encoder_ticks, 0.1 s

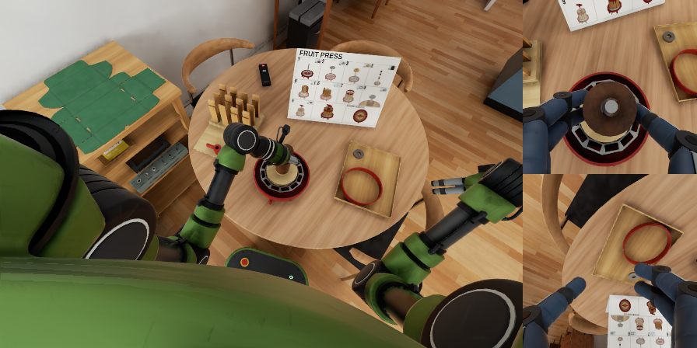R joints 30 7 125 -12 -90 -139, 491 -440 1000, 30 12 -95, -38 93 0, 55, tips 0 -36 145, 12 36 147, -12 35 147. L joints -10 -6 125 45 -91 80, 490 53 953, 54 -19 -82, -33 -94 0, 45, tips 0 30 145, 12 -31 146, -12 -32 146. Torso joints 635. Base. Camera 91 17 1619, 41 12 -90, 29 -96 0
2386,2130,3470,1916,1024,462,55,0,-36,145,12,36,147,-12,35,147,1929,1980,3474,2558,1015,2961,45,0,30,145,12,-31,146,-12,-32,146,635,0,0,2048

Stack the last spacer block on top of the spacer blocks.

2386,2130,3470,1916,1025,462,55,0,-37,145,12,36,147,-12,35,147,1930,1972,3460,2558,1031,2945,30,0,15,141,12,-18,143,-12,-18,143,635,0,0,2048
